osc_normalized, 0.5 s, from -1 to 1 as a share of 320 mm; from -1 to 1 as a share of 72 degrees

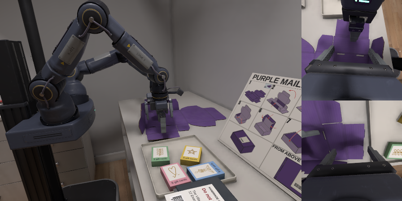R 506 -242 59, 1 5 -100, -10 -99 -5, 100. L 519 -148 61, -6 -57 -82, -99 11 0, 110. Base. Camera 355 -976 387, 14 95 -28, 98 -17 -8

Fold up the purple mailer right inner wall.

[0.001, 0.001, -0.003, -0.002, 0.000, -0.008, -0.82, 0.000, 0.000, 0.000, 0.000, 0.000, 0.000, -0.99, 0.000, 0.000, 0.000]
